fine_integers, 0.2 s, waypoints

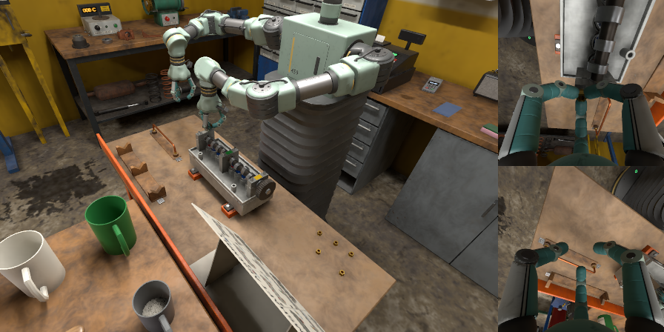R 377 -452 200, 0 0 -100, 1 100 0, 44, tips 0 -31 146, 26 15 147, -26 15 146. L 390 -196 171, 0 0 -100, 80 60 0, 9, tips 0 13 131, 11 -6 131, -11 -6 131. Base. Camera 885 609 780, -50 -57 -65, -77 63 5
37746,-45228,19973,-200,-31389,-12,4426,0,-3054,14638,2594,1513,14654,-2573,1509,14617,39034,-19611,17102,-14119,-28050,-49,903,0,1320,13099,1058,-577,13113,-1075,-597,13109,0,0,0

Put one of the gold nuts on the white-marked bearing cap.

37743,-45238,19968,-199,-31391,-4,4472,0,-3049,14641,2634,1560,14597,-2555,1526,14592,39070,-19613,16490,-14106,-28052,-72,0,0,553,12616,12,-38,12350,19,15,12339,6,0,0
